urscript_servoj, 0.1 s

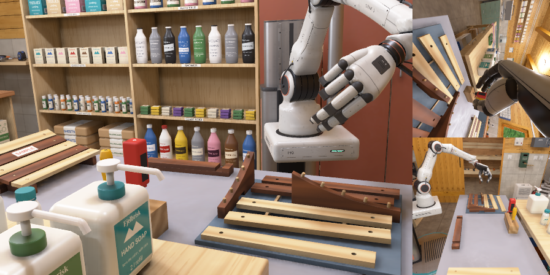R joints -16 22 90 -89 89 19, 653 -62 252, -30 -70 -64, 92 -40 1, 34, tips 21 39 176, 33 94 178, 9 94 178, -14 57 94, -31 56 85. Torso joints 456. Base. Camera 1628 -311 483, -96 -2 -26, -1 100 -4
servoj([-0.2840, 0.3865, 1.5788, -1.5495, 1.5502, 0.3239])
rq_move(192)
set_thumb([0.021, 0.039, 0.176])
set_index([0.033, 0.094, 0.178])
set_middle([0.009, 0.094, 0.178])
set_ring([-0.014, 0.057, 0.094])
set_little([-0.031, 0.056, 0.085])
set_torso([0.456])
set_base([0.000, 0.000, 0.0000])

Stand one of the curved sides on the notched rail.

servoj([-0.2836, 0.3825, 1.5747, -1.5505, 1.5564, 0.3132])
set_index([0.034, 0.094, 0.178])
set_middle([0.010, 0.094, 0.178])
set_ring([-0.014, 0.057, 0.093])
set_little([-0.030, 0.056, 0.085])
set_torso([0.431])
